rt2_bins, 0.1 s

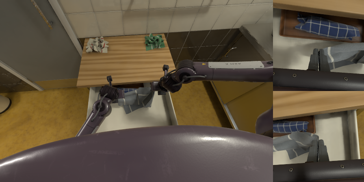R 444 -158 191, 41 14 -90, 0 -99 -15, 2. L 446 81 128, 37 -5 -93, 0 -100 5, 2. Base. Camera 119 -8 786, 47 -5 -88, -11 -99 0

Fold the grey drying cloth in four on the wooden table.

0 128 130 135 127 126 127 249 127 132 139 129 125 129 248 128 128 128
